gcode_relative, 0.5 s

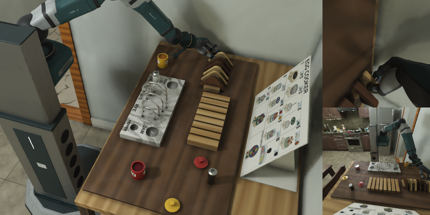R 454 -639 51, -13 -84 -52, 99 -11 -7, 9, tips 15 33 125, 22 57 126, 4 58 126. Base. Camera -822 -804 1066, 64 22 -73, 32 -95 0

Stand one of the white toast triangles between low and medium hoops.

G91 G1 X-3.7 Y7.3 Z47.6 A0.0 B0.0 C0.0 S0.0
M100 (thumb) -1.0 -0.7 -0.4
